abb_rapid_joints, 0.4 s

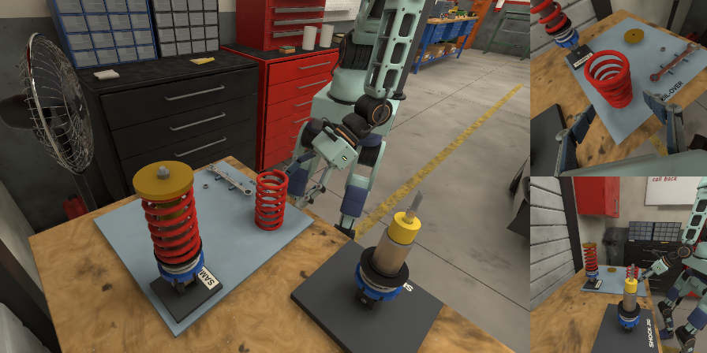R joints -24 35 -3 138 -110 38 -8, 460 -12 105, 51 -45 -74, -67 -74 -1, 103. Torso joints 404. Base. Camera 993 166 552, -73 -35 -59, -47 88 5
MoveAbsJ [-24.4,35.0,-3.0,138.2,-109.8,38.4,-7.9], vmax, fine, tool0;
g_MoveTo 102.7;
Set_torso [404.4];
Set_base [0.0,0.0,0.0];

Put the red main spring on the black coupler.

MoveAbsJ [-19.4,38.7,-5.3,133.3,-116.4,35.7,-7.7], vmax, fine, tool0;
Set_base [0.1,0.0,0.0];
